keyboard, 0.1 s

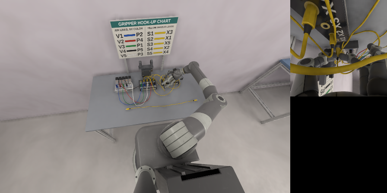R 204 829 719, -76 64 11, -17 -3 -98, 5, tips 0 -17 159, 30 95 176, 0 11 161, -30 104 172. Base. Camera 1763, 0 86 52, 100 0 0

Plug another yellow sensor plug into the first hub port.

> x5 ring 0 -1 1
